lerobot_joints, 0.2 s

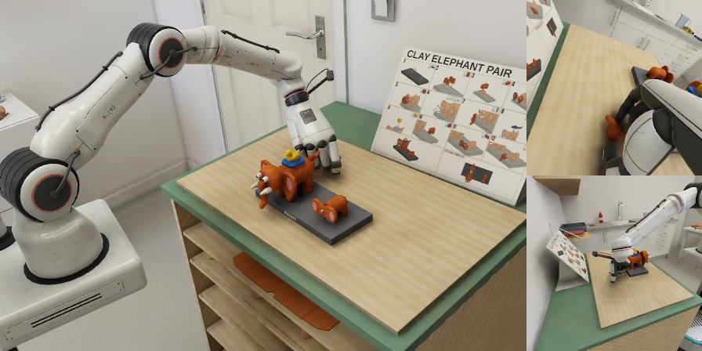R joints -15 57 63 -64 93 112, 754 37 13, 16 -5 -98, -29 -96 0, 28, tips 24 32 155, 23 101 157, 9 62 105, -14 57 94, -31 56 84. Torso joints 486. Base. Camera 64 -934 730, 38 76 -52, 86 -50 -11
{"j1.pos": -15.3, "j2.pos": 56.9, "j3.pos": 62.8, "j4.pos": -64.4, "j5.pos": 93.0, "j6.pos": 111.6, "grip.pos": 20, "thumb_x.pos": 23.5, "thumb_y.pos": 32.1, "thumb_z.pos": 154.6, "index_x.pos": 23.4, "index_y.pos": 100.7, "index_z.pos": 156.6, "middle_x.pos": 8.8, "middle_y.pos": 61.8, "middle_z.pos": 105.4, "ring_x.pos": -14.0, "ring_y.pos": 57.0, "ring_z.pos": 93.9, "little_x.pos": -30.6, "little_y.pos": 55.6, "little_z.pos": 84.4, "t1.pos": 486.3, "forward.pos": 0.0, "left.pos": 0.0, "turn_left.pos": 0.0}

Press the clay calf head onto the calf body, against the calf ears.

{"j1.pos": -15.3, "j2.pos": 56.9, "j3.pos": 62.8, "j4.pos": -64.4, "j5.pos": 93.0, "j6.pos": 111.6, "grip.pos": 15, "thumb_x.pos": 24.6, "thumb_y.pos": 39.1, "thumb_z.pos": 154.6, "index_x.pos": 24.4, "index_y.pos": 95.7, "index_z.pos": 156.7, "middle_x.pos": 8.9, "middle_y.pos": 61.8, "middle_z.pos": 104.8, "ring_x.pos": -14.0, "ring_y.pos": 57.0, "ring_z.pos": 93.9, "little_x.pos": -30.3, "little_y.pos": 55.6, "little_z.pos": 84.6, "t1.pos": 486.3, "forward.pos": 0.0, "left.pos": 0.1, "turn_left.pos": 0.0}
